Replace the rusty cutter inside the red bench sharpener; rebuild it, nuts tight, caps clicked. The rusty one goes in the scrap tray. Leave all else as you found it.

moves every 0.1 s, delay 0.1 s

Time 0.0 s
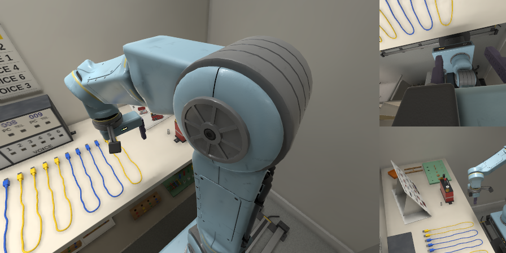C539 R449590333500600500577500564072e512521283

hold
B500498501
B500492502
B500483504
B500474505
B500466507
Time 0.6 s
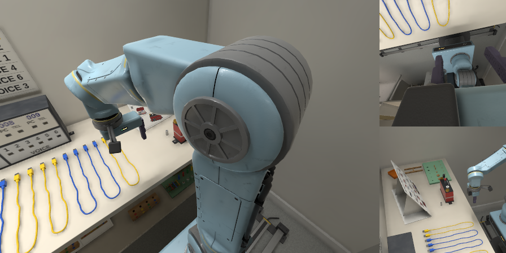C539 R449590333500600500577500564072e511521282

B500459509
B499453511
B498447513
B498442514
B498437514
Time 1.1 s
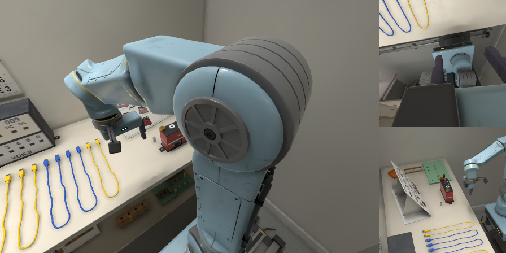C539 R449590333500600500577500564072e509521281

B497435514
B496433515
B495432516
B494432516
B493434515
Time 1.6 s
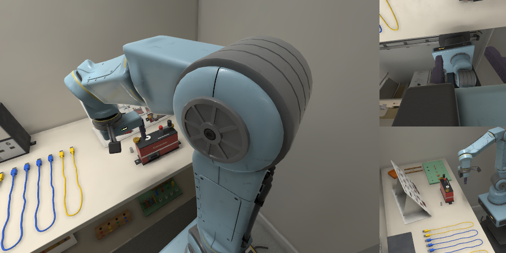C539 R449590333500600500577500564072e508521281

B493436515
B493439514
B492443514
B492449512
B493455511
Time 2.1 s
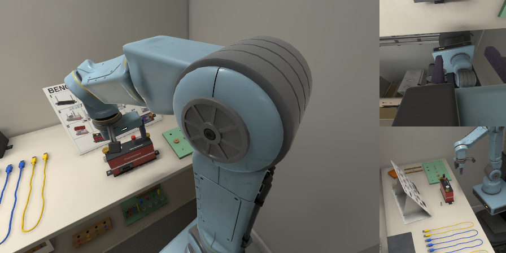C539 R449590333500600500577500564072e509521282

B494462509
B495468507
B496477505
B497485504
B499492502
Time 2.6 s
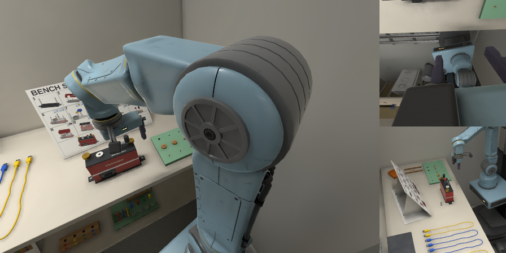C539 R449590333500600500577500564072e511521283

hold
hold
R496501504500509500460
R492503510500520500460
R487506516500533500460
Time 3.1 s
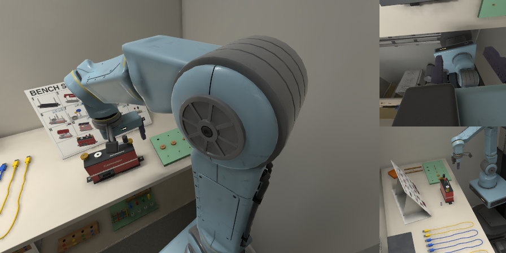C539 R448590334500600500583500556067e511521284

R484508519500542500462
R482509522500546500500
R483509522500547500500
R483509522500548501500
R482509521500547501500
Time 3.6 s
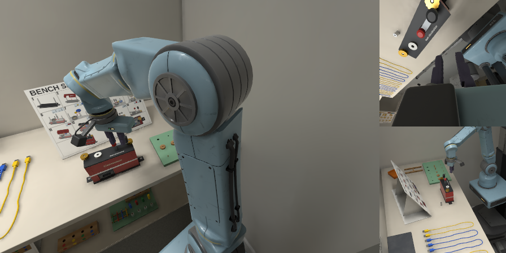C539 R440595345500600500598500479023e504522296

R482510521500547500500
R484511521500545500500
R488510516500537500500
R492508510500526501500
R496505505500513501500
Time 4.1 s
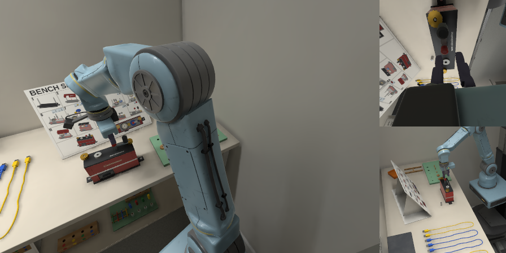C539 R432600355500600500555500416023e494526307

R499502501500504500500
R500500500
hold
hold
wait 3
R500509500
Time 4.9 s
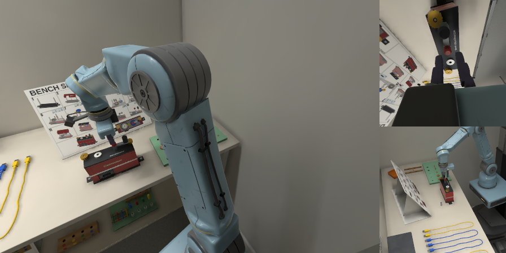C539 R431601356500600500549500413023e493527308

R500518500
R500522500
R500521500
R501514499
R502507498
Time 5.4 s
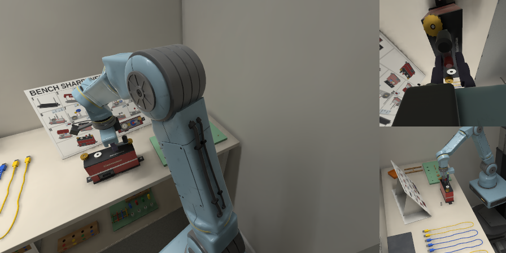C539 R431611356500600500549500413023e491528310

hold
hold
hold
R500500500500500500487
hold
hold
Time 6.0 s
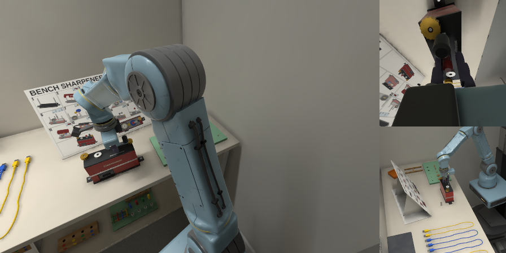C539 R431611355500600500549500413023e491528310

hold
hold
hold
R500500500500500500490
hold
hold
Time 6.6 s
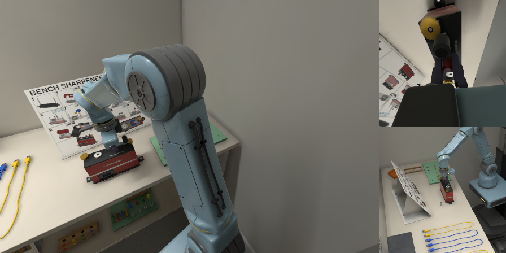C539 R431611355500600500549500413015e491528310

hold
hold
R500495500
R500488500
R500477500
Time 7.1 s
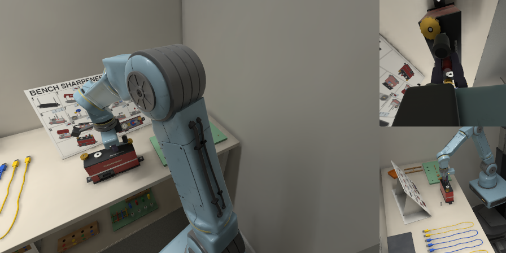C539 R431611355500600500549500413015e491528310

R503470502
R516481510
R530496518
R540504524
R545507526
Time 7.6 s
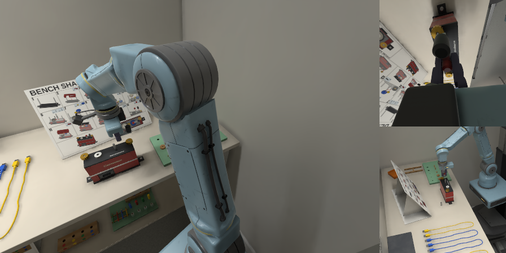C539 R438601359500600500549500413015e496526307

R547509527
R546511527
R547512528
R546513527
R546514527
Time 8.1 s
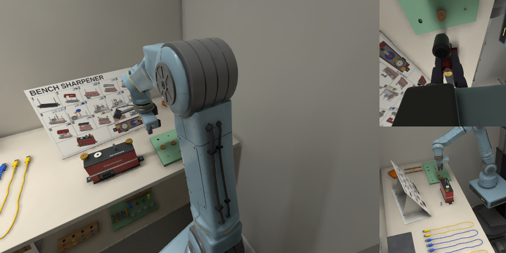C539 R463606373500600500549500413015e503525309

R545515527
R544516526e511505518
R544518526
R545520526
R541521525
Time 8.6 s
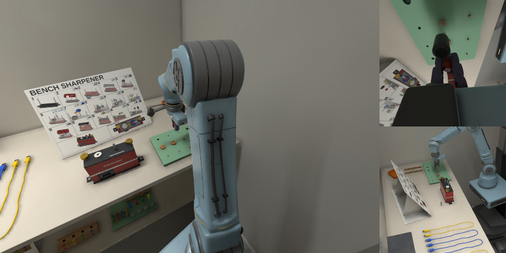C539 R488615388500600499549500413015e508527318

R533518520501501500500
R524515514
R513508507
hold
hold
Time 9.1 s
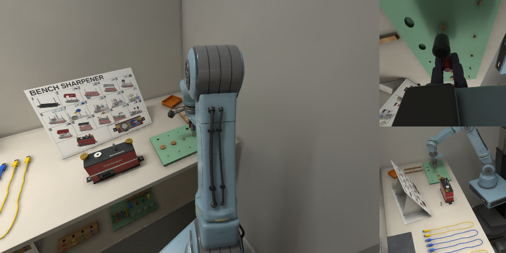C539 R504624397500600500548500412015e512531327

hold
hold
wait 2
R500506499
R501511498
R501512498
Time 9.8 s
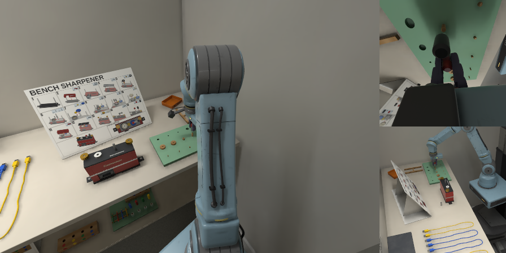C539 R504625397500600500548500412015e512531327

R500510499
R500512500
R500513500
R500510500
R500507500
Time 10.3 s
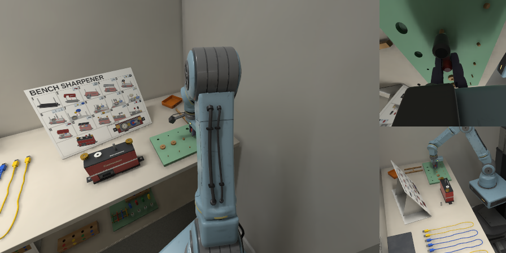C539 R504631396500600500548500412015e511532330

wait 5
R500502500500500500510
R500502500500500500508
hold
hold
hold
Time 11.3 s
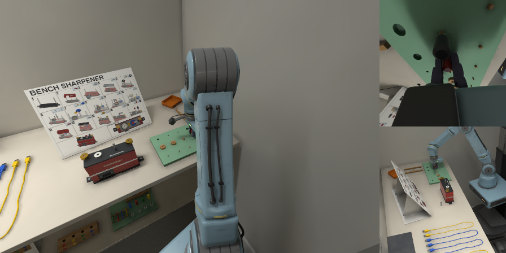C539 R504633396500600500548500412015e511533331

hold
hold
hold
R500497500
R499493502
R499485502
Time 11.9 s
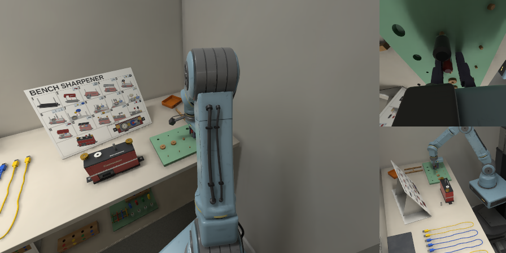C539 R504633396500600500548500412023e511533331

R499476501
R492474496500503500508
R478481489500508500500
R466485483500512500500
R460485479500515500500
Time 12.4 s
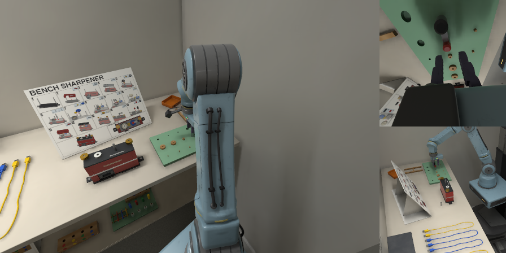C539 R499622394500600500543500410031e509530324

R457485477499517500500
R456485477499517500500
R457485477500517500500
R456485477500517501500
R456486477500516501500
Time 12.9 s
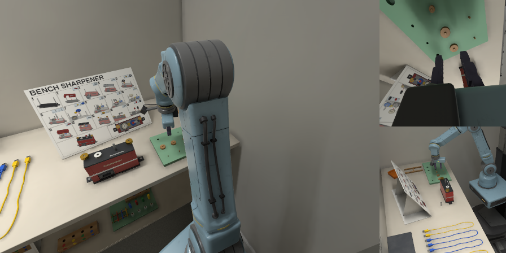C539 R476614383501600500514500401031e503527314

R455487476500516500500
R455488476500517500500
R455490477500517500500
R461494480500515501500e491501499
R471501485500511501500
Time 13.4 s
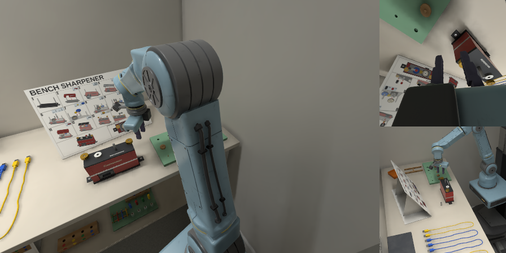C539 R452607370500600500482500402031e497526309

R484504492499507500500
R492503496
hold
R501500500
hold
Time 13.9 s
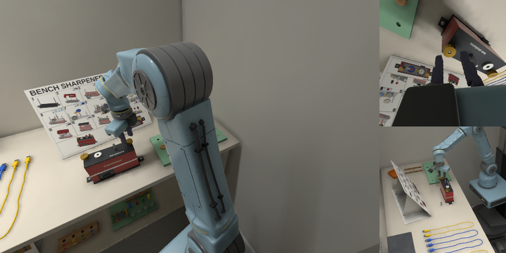C539 R443608366500600500471500404031e494527309

hold
hold
R501500500
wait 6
R500509500
R500516500
R500514499
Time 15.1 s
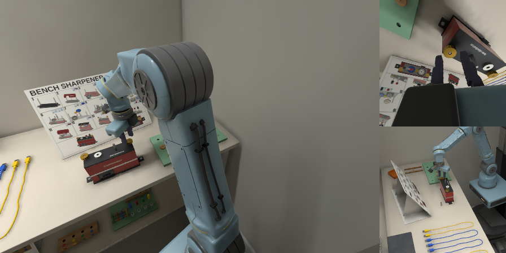C539 R443609366500600500471500404031e494527310

R500507498
hold
hold
R500500499500500500486
hold
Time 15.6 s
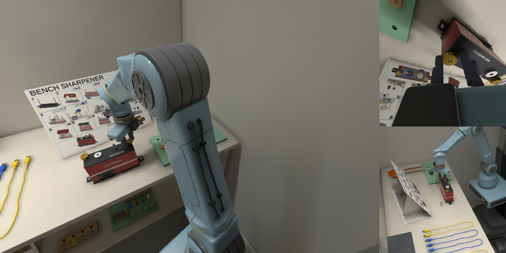C539 R443613365500600500471500404031e493527310

R500500500
hold
hold
R500500501500500500492
hold
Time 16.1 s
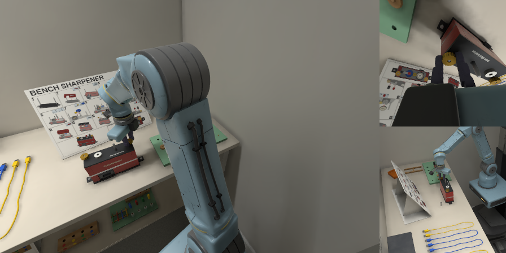C539 R443613365500600500471500404023e493527310

hold
R498500501500481500500
R496500501501462500500
R496500500501454500500
R496500500500453500500
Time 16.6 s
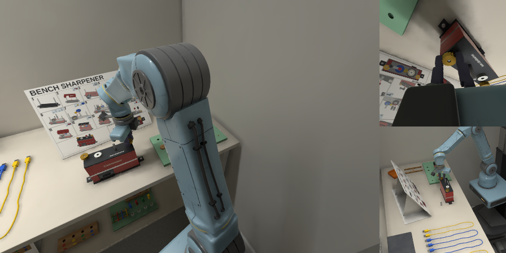C539 R443613365500600500498500400023e493527311

R496500499500453500500
R496500498500457500510
R498500499500473500508
R499500499500490500500
hold
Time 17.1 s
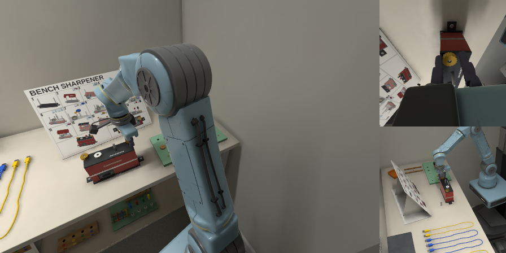C539 R441613365500600500567500426031e494528313

hold
R500497500
R499494499
R496494494
R494498488
